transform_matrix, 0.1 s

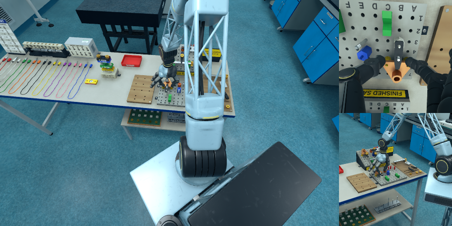R 607 -226 95, 3 -1 -100, 64 77 1, 41, tips 0 -33 176, 30 110 168, 0 31 178, -30 113 166. Camera -2 165 876, 44 -29 -85, -55 -83 0
matrix: -0.770 0.637 0.028 0.607 0.637 0.770 -0.007 -0.226 -0.026 0.012 -1.000 0.095; gripper: 0.041; thumb: 0.000 -0.033 0.176; index: 0.030 0.110 0.168; middle: 0.000 0.031 0.178; ring: -0.030 0.113 0.166

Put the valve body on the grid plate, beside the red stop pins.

matrix: -0.776 0.631 0.021 0.588 0.631 0.776 -0.002 -0.266 -0.017 0.011 -1.000 0.117; gripper: 0.061; thumb: 0.000 -0.045 0.176; index: 0.030 0.123 0.158; middle: 0.000 0.042 0.178; ring: -0.030 0.124 0.158
